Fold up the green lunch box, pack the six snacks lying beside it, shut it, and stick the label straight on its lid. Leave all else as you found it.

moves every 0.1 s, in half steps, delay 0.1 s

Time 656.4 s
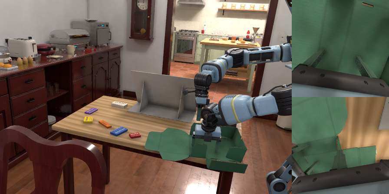C519 R578636561498599489515511598000e634559617 L579655520503598520599500485099e631570462

hold
R496502499504478501540 L502508499500500500486
R497500497505456504540 L504490499500496500500
R497496495505442505540e497492489 L508486500499478498500e497480489
R499496496505430505540 L512486501495458496500e496478493
R499500496505426504540 L517492505493442496500e496482493
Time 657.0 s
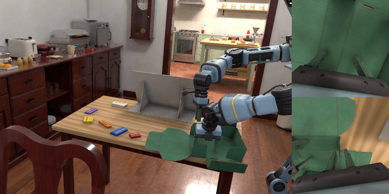C519 R577636561499600492486508599030e633558615 L580654519502598520600500493085e630568460

R499504498505426504540 L522496504491430495500e496482493
R499500496505426504531 L522492504493424496500e496480493
R499498496506426502500 L522492504495422496500e497482495
R499500496506426502500 L522494504494422498500
R499500496506426502500 L521492506496422501500
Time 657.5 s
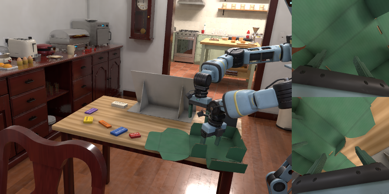C519 R577635559500600496425502566090e632558611 L586651521495599512583498555085e629562458

R499500496504436501500 L523492507498422501500
R499500496502452499500 L521494506498424501500e497490503
R501500498502472499500 L519494505499434502500e496492505
L515500504501448502500e499498504
L508518500501470502500
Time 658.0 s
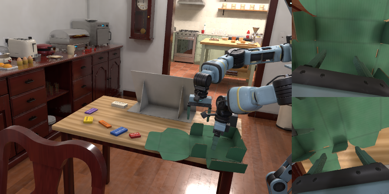C519 R577634558500600500402500520090e632558608 L591649522488599503527500596085e628560458

L504540499
L500544500
L500532500
L502518501
hold
